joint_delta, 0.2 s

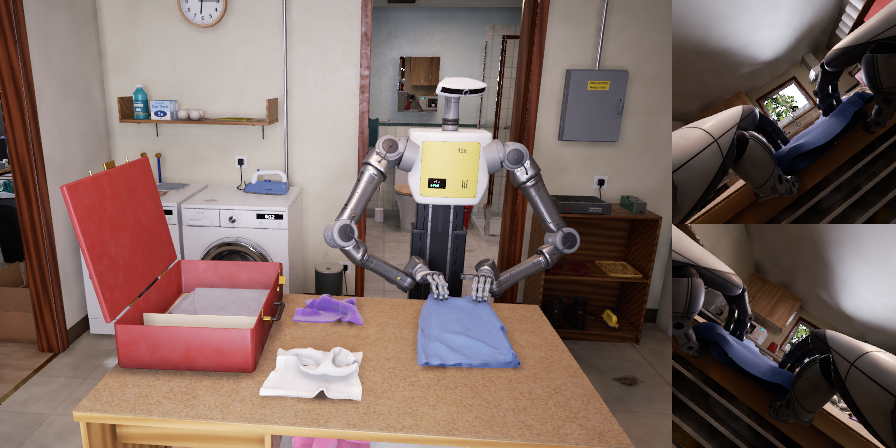R joints 37 33 -113 101 -63 -93 123, 439 -41 -4, 76 19 -62, 60 15 79, 51, tips 13 17 134, 25 85 136, 7 84 135, -11 84 131. L joints 4 38 -70 102 -87 -57 116, 439 82 -5, 76 -19 -62, -60 15 -79, 48, tips 13 -19 134, 25 -83 136, 7 -83 135, -11 -83 131. Torso joints 763. Base. Camera 2144 -264 729, -96 -8 -27, -9 100 1

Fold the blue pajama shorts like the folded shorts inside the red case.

R500501500503499499498492t501504500i500495500m500496500r500496500 L498501500504500500498496t500497500i500502500m500502500r500501500
